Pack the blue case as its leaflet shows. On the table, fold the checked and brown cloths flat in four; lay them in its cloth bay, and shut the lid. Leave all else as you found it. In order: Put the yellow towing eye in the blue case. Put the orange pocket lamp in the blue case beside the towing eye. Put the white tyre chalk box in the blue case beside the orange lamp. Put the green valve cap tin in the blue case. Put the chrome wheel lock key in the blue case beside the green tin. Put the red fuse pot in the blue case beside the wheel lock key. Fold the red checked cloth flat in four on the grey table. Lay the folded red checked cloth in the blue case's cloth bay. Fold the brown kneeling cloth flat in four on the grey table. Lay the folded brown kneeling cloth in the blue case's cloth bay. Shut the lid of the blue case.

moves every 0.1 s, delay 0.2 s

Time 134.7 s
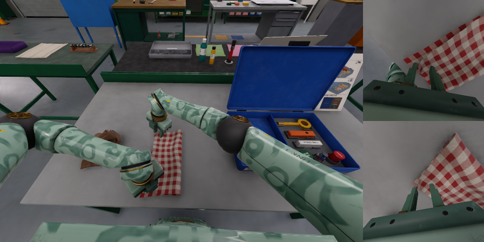C550 R472637343486599499577511437030e533568296 L471636282500600500575500566031e402565297 E502550

hold
R498499501503500501500 L498499498498500503500
R495499503505500503500 L496500496495500506500
R493499505508501504500 L494500494491500510500
R491499507510501505500 L492499492489500512500
R491500507511501505500e510504501 L492499492489500512500
R490501507509501504500e504501501 L491501491491500510500
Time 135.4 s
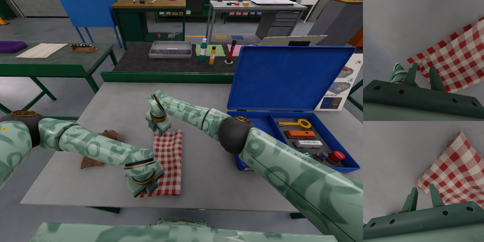C550 R471637344482598506576518438030e535570296 L470636281492599493575511566031e405565299 E502550

R487503510506500503500e489499497 L487504488494500507500
R483504513504500503500 L484504485496500505500
R485494510504500504500 L487494488496500504500
R492482505504500506500 L493483493496500505500
R501474501504500506500 L501475499496500505500
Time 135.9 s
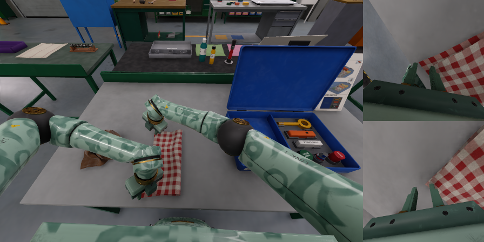C550 R464638350476595520574532441030e532570294 L463637274476595479571532563031e408565300 E502550

R506476498504500505500e529493512 L505475503496500504500
R504485496e520493509 L504484503497500503500
hold
hold
hold
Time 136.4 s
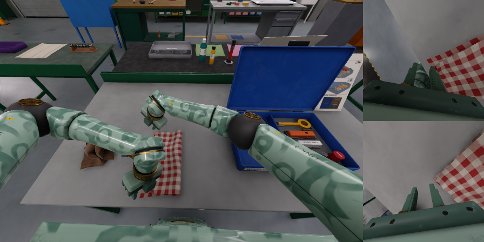C550 R464629350468591526571541443030e542568299 L463628275469591473569541560031e410560304 E502550

hold
hold
hold
L500501500
hold
hold
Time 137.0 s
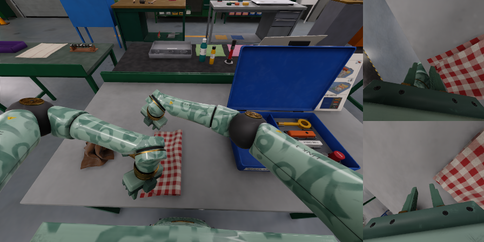C550 R464629350468591526571541443030e542568299 L463628275469591473569541560031e411560303 E502550

hold
R506500499498504500500
R513500499495508499503
R519500499493511499500
R523500499491514498500 L500499501
R526500499490516498500 L501498509501497499500
